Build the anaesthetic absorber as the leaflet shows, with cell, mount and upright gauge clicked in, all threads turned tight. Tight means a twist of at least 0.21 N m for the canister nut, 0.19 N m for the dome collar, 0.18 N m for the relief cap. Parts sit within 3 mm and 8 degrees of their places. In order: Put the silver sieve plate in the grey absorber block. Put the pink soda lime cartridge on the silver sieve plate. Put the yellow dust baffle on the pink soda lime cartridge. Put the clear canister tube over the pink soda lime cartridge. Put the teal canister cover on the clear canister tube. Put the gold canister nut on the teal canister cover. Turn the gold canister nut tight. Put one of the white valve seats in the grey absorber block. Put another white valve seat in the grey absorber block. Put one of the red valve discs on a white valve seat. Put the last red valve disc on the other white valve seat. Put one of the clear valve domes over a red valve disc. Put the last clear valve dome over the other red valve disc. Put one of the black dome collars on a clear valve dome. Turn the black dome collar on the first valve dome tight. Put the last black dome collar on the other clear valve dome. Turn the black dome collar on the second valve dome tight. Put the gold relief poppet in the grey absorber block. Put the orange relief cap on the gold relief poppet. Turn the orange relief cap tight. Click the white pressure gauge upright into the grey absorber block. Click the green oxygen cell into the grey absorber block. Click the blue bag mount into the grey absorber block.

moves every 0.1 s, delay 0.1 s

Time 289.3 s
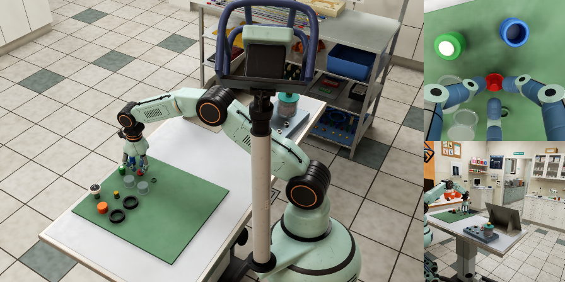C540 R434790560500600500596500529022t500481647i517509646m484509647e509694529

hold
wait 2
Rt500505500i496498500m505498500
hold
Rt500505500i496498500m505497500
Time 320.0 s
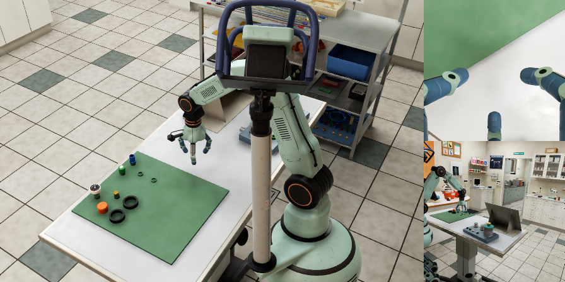C540 R485775562500600501500499600068t500458647i536521646m464521647e544661523

R453507460499474500500
R453507460499474501500
R453506460500474501500
R454506460500474501500
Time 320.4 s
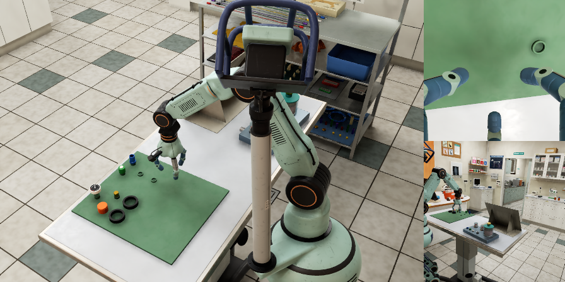C540 R465778545501600500461500592068t500458647i536521646m464521647e532666520

R454507460499475501500
R453507459499474501500
R453507459499474500500
R454507460500474500500
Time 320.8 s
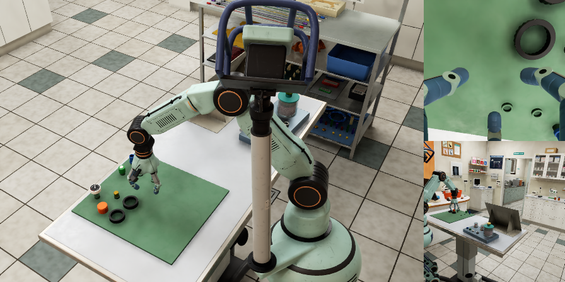C540 R445781527500600501429500570068t500458647i536521646m464521647e519674514

R457506463500476501500
R462505467499479501500
R471504474499483501500
R480503482500488501500
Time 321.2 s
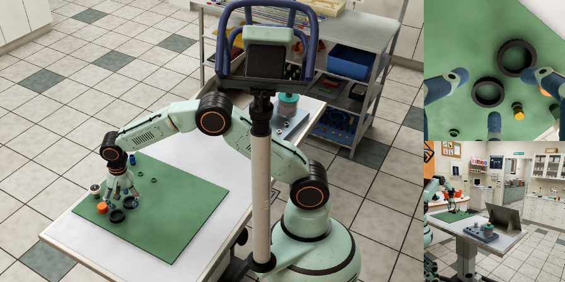C540 R426783510501600500409500540068t500458647i536521646m464521647e506686506

R489502490500494501500
hold
hold
hold
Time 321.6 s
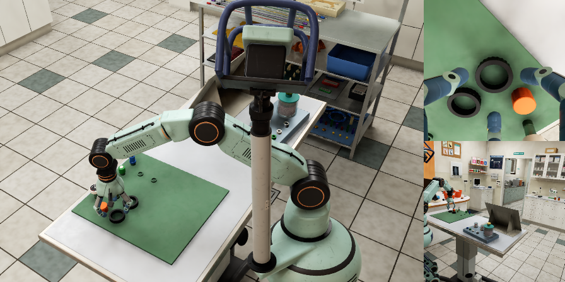C540 R421784505500600500405500530068t500458647i536521646m464521647e502691503

R500500500500500500500
R500502500
R500512500
R500522501
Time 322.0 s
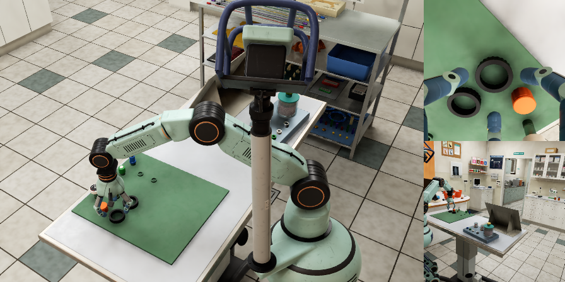C540 R421785505500600500405500530068t500458647i536521646m464521647e502691503

R499524501
R500519500
R500509500
hold
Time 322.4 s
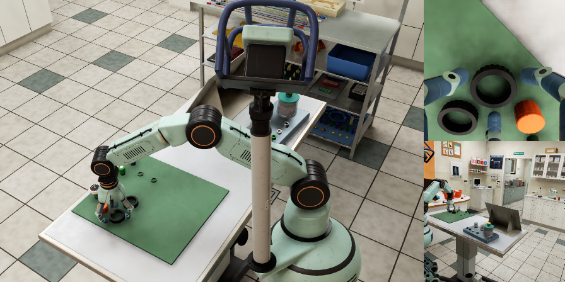C540 R421794505500600500405500530068t500458647i536521646m464521647e500694504

R500500500
hold
Rt500505500i496497500m504497500
hold
Rt500505500i496497500m504497500
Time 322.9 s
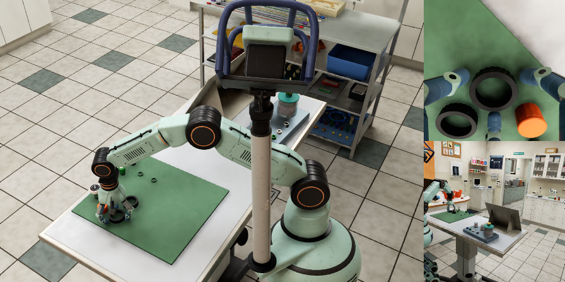C540 R421794505500600500405500530064t500461647i535520647m465520647e500695504

Rt500505500i496498500m505498500
Rt500505500i496498500m505498500
Rt500505500i496498500m505498500
Rt500501500i499500500m501499500
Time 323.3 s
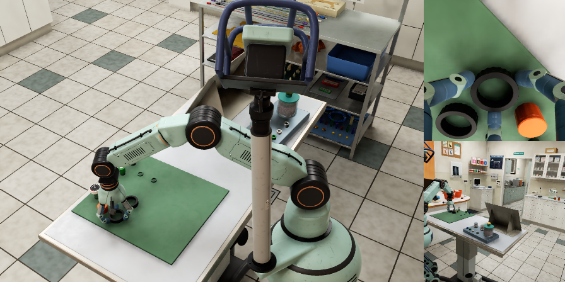C540 R421794505500600500405500530053t500466647i530517647m470518647e500695504

Rt500505498i494497498m506496498
Rt500510497i488493496m512492496
Rt500513496i484491494m516490494
R500498500
R500489500m516491494
R502479502
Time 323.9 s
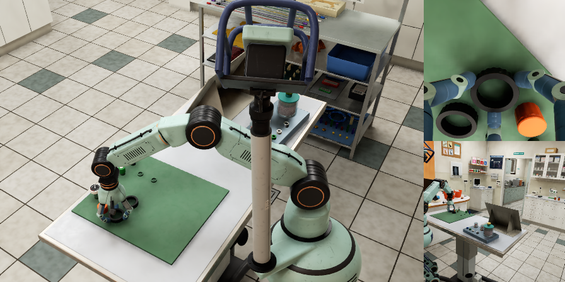C540 R421793505500600500405500530050t500468646i529517646m471517647e500695504

R510475509
R519476518500499500500
R530481528499495500500
R537486534499489499500
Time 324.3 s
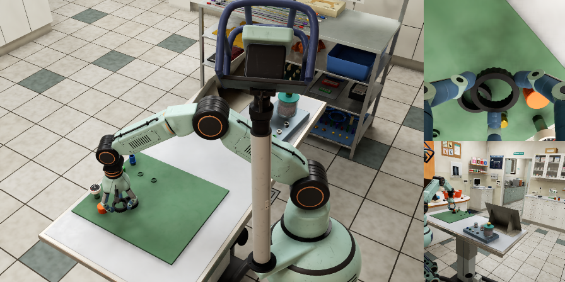C540 R427783511499600500404499528050t500468646i529517646m471517646e505687506

R541491537500483499500
R542494539500478499500
R543496540500479499500
R545496542500482499500
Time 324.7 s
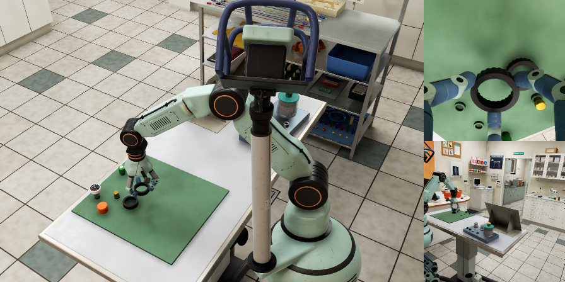C540 R444780527499600500400499502050t500468646i529517646m471517646e518675513

R546495543500483499500
R547495544501483499500
R546495542501484499500
R546495542500484499500
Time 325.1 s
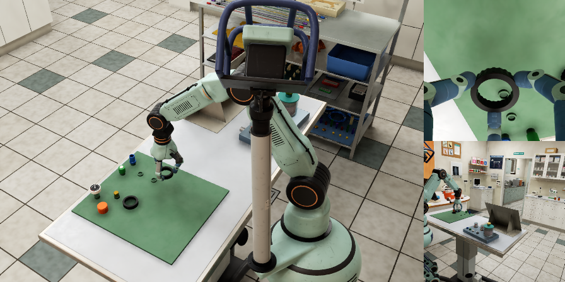C540 R464778546499600500403499477050t500468646i529517646m471517646e531667520

R546495543500484499500
R546496543500484499500
R546496543500483499500
R545495543501484499500
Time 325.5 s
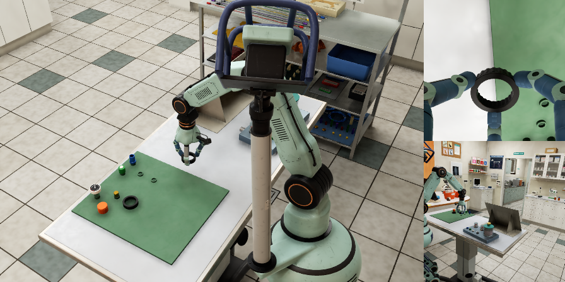C540 R484776565499600499411499454050t500468646i529517646m471517646e542663525

R546495543501484499500
R546495544500483500500
R545496543500484499500
R546496544501484499500
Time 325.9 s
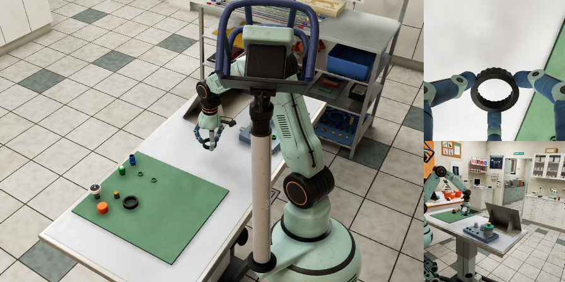C540 R504774583499600499425499433050t500468646i529517646m471517646e551661529

R546495544501483499500
R546495544500483499500
R546495544500484499500
R545496543501484500500
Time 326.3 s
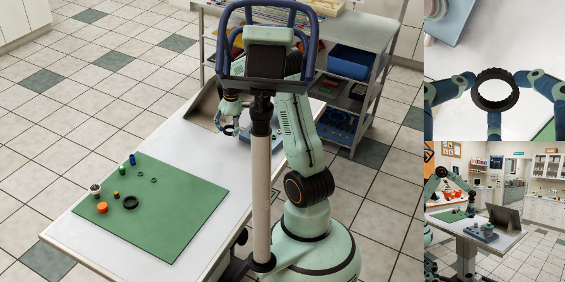C540 R525772602499600499444499417050t500468646i529516646m471517646e557662536

R546496544501483500500
R545495543501483499500
R542496540500481499500
R538497537500479499500
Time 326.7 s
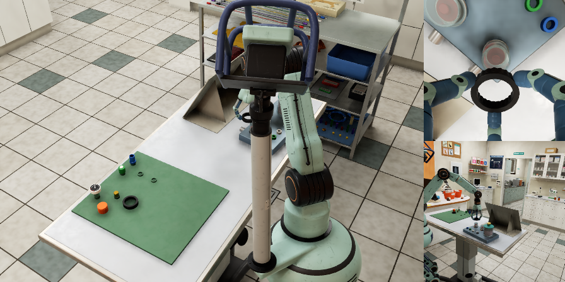C540 R544770620500600500467499406050t500468646i529516646m471517646e563666544

R536500534501484500500
R534503531501491500500i485494496
R524508523
R514512514
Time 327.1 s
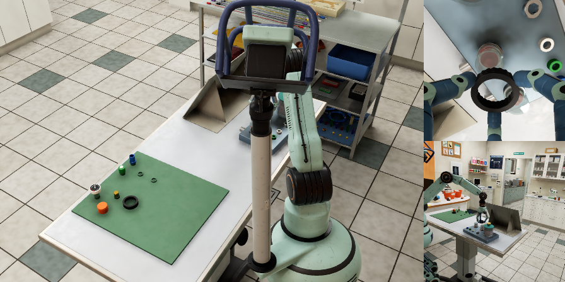C540 R560770634499600500486499401050t500468646i529516646m471517646e568672554

R506509506
hold
hold
hold
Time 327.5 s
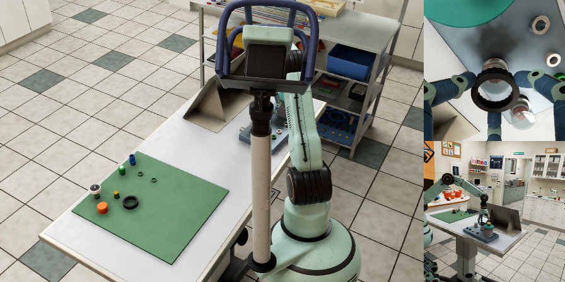C540 R562773637500600500486500401050t500468646i529517646m471517646e570675558

R498489498
R496479493
R490477481
R483484470
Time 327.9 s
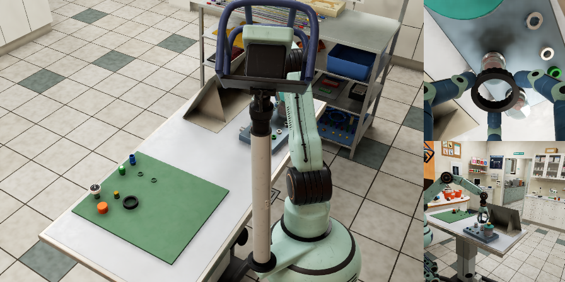C540 R561768635500600500486500401050t500468646i529517646m471517646e569673555

R476494459
R471503450500499500500
R469510446
R470516447
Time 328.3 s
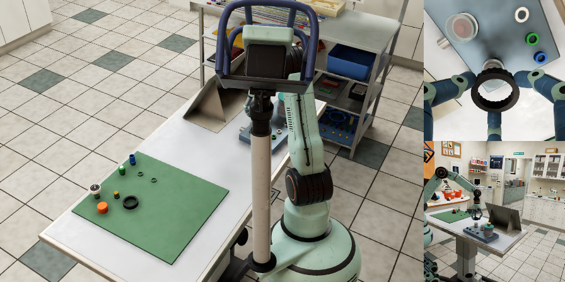C540 R550766616500600501487501401050t500468646i529517646m471517646e566664542

R471523450499500500500
R473529454
R479536463
R485540472
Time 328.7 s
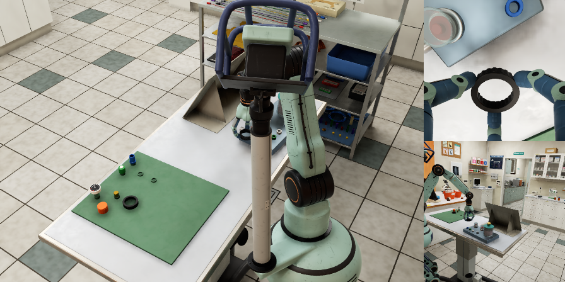C540 R538777595500600501487501401050t500468646i529517646m471517646e563659532

R491535484
R496526494
R499514499
hold
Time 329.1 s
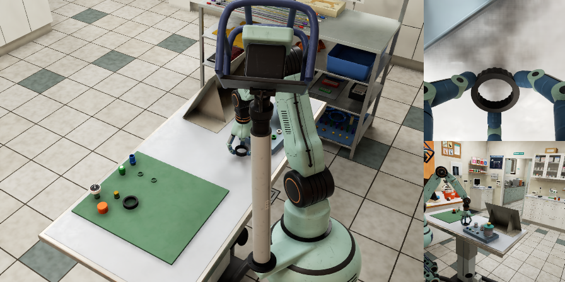C540 R534791589500600500487500401050t500468646i529517646m471517646e558662536

hold
hold
R500501500
R500504500
R500506500
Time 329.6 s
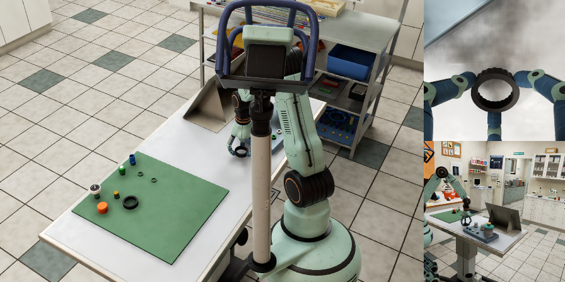C540 R534791589500600500487500401050t500468646i529517646m471517646e558663537

R501506500
R501505500
R500505500
R500506500
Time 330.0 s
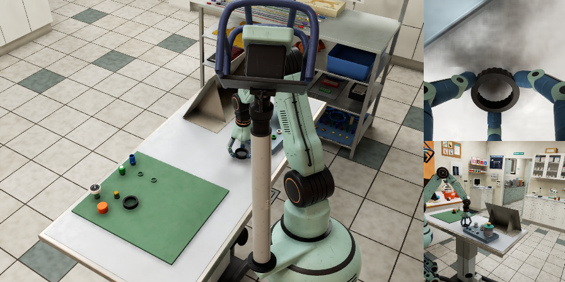C540 R534794589500600500487500401050t500468646i529517646m471517646e557664539

R500506500
R500505500
R500505500
R500504500
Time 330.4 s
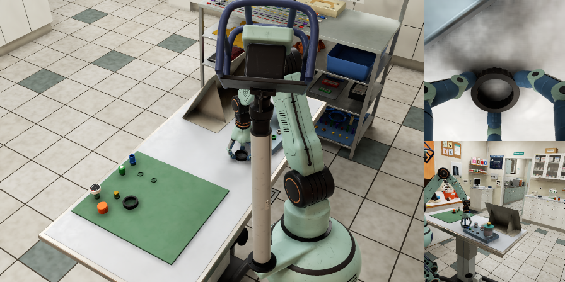C540 R534797589500600500487500401050t500468646i529517646m471517646e557665540

R500500500
hold
R500500500
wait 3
R500500500500499501500t500509497i488495496m512494496
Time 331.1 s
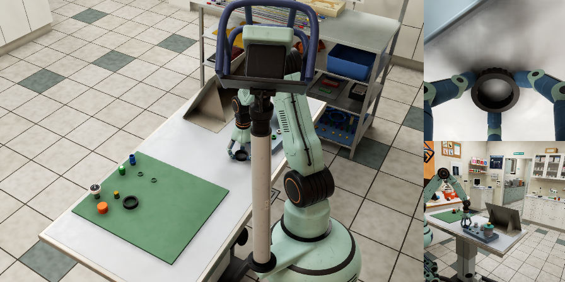C540 R534796589500600500487500401050t500468646i529517646m471517646e557665540

Rt500503499i496498499m504498499
Rt500499500i501500500m499500500
R500499500t500497500i503501500m498501500
R500495500t500495500i504502500m496502500
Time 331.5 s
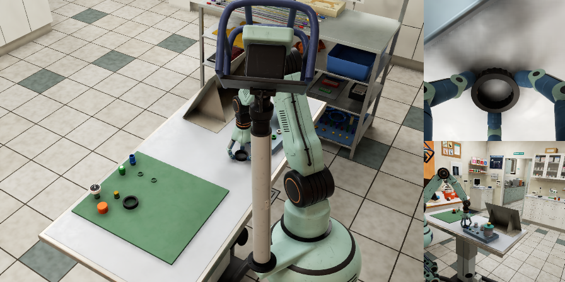C540 R534796589499600500488500401053t500467646i530517646m469518647e557665540

R500491500t500491500i507504500m493504500
R500490499t500493500i505503500m495503500
R500491499i503502500
R500494500
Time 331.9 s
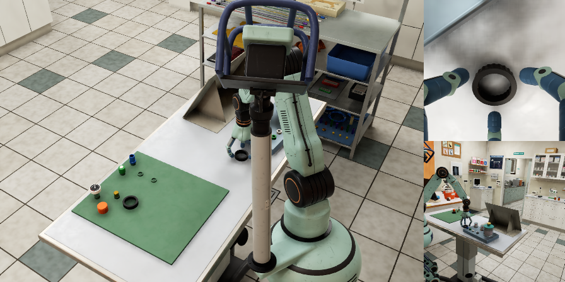C540 R534793589499600500488500401067t500459646i536521646m464521647e558663538

hold
R500500500
hold
R500501500
R500505500
R499510500
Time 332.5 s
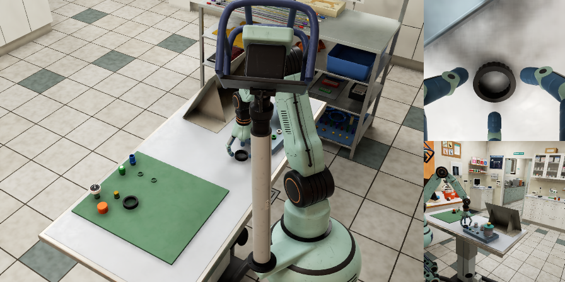C540 R534792589499600500488500401068t500458646i536521646m463521646e558663537

R499511500
R500509500
R500505500
hold
